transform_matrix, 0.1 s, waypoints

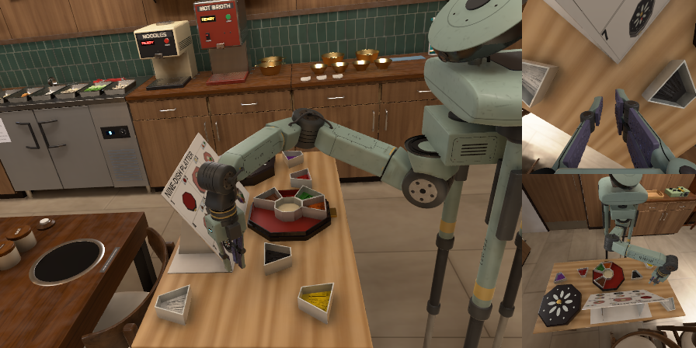R 738 168 89, -1 0 -100, -77 -64 1, 20. Base. Camera 528 910 731, 13 -88 -46, -99 -10 -10
matrix: 0.639 -0.769 -0.012 0.738 -0.769 -0.639 0.000 0.168 -0.007 0.009 -1.000 0.089; gripper: 0.020
base: 0.000 0.000 0.000

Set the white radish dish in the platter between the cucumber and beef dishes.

matrix: 0.294 -0.956 0.000 0.805 -0.956 -0.294 0.003 0.235 -0.003 -0.001 -1.000 0.087
